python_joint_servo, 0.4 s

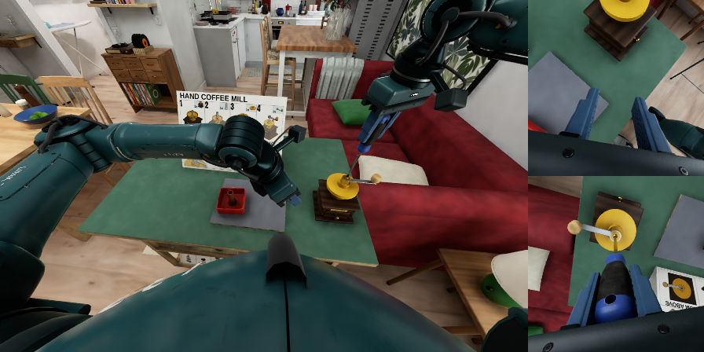R joints 116 48 -101 103 -75 89 27, 464 -206 1162, 11 4 -99, -45 89 -1, 32. L joints 79 28 -82 125 -113 73 36, 363 -36 1055, 23 -45 -86, -89 -46 0, 40. Torso joints 469. Base. Head 5 48. Camera 107 7 1395, 67 6 -74, 9 -100 0
right.servo_j([2.025, 0.834, -1.763, 1.793, -1.305, 1.552, 0.474])
right.gripper.move(0.032)
left.servo_j([1.384, 0.482, -1.427, 2.187, -1.974, 1.274, 0.622])
left.gripper.move(0.040)
torso.move(0.469)
base.move(0.000, 0.000, 0.000)
head.move(0.086, 0.839)

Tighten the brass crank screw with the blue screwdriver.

right.servo_j([2.049, 0.793, -1.814, 1.786, -1.324, 1.569, 1.258])
right.gripper.move(0.000)
left.servo_j([1.384, 0.482, -1.426, 2.185, -1.972, 1.274, 0.620])
